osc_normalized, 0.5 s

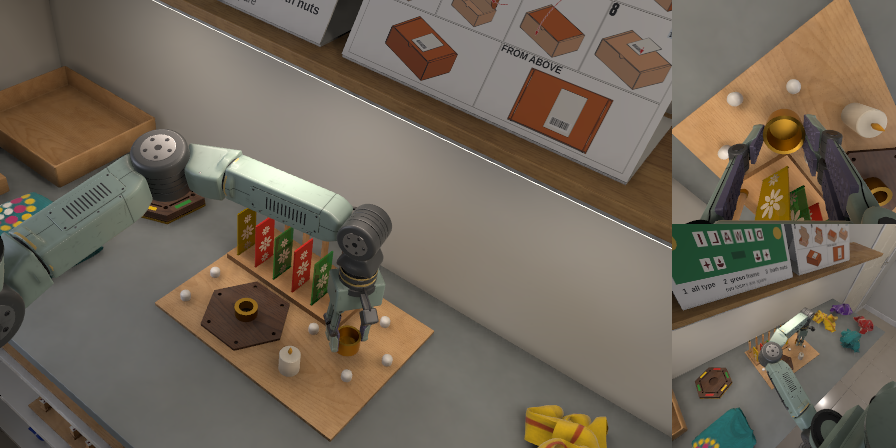R 674 -375 69, 0 0 -100, -80 60 0, 46. Base. Camera -28 -775 1025, 63 41 -66, 61 -79 9

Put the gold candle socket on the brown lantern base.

[-0.117, 0.633, 0.169, 0.000, 0.000, 0.000, 0.44, 0.000, 0.000, 0.000]
